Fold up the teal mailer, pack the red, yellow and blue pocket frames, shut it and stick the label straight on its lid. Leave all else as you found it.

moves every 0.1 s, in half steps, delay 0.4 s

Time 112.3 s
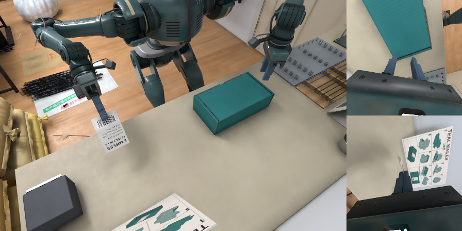C553 R451623344542558430530418451000e376607435 L581627394500600500508500600036e609567464

R604498511502500501500
R604500506
R606500507e596480391
R607500510e608480402
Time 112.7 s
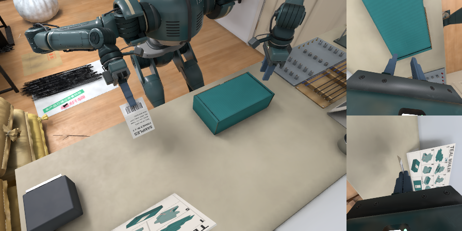C553 R471620353539564434532423445000e381604414 L581627394500600500508500600036e609567464

R603502517497500498500e611486418
R603508526495500497500
R597508539493500496500
R593512550490500494500
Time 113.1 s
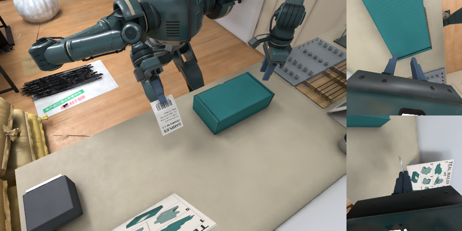C553 R495620356539565434533424444000e400600388 L581627394500600500508500600036e609567464

R587514558488500493500
R581514564486500492500e625492478
R579516568484500491500e630472493
R578516569484500491500e635448509
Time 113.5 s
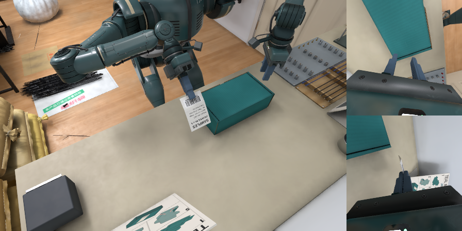C553 R517621361540561432531421447000e425598372 L581628394500600500508500600036e609567464

R576514568486500492500e635438526
R571514565486500492500e629442540
R563514559488500493500e612448550
R551512547490498494500e590456553
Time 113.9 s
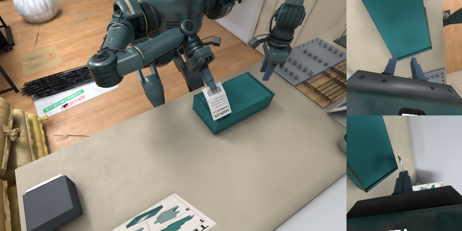C553 R535625375543551426525414455000e454596367 L581628394500600500508500600036e609568464

R528506527e547474531
hold
R500500500
R500500500500500500500
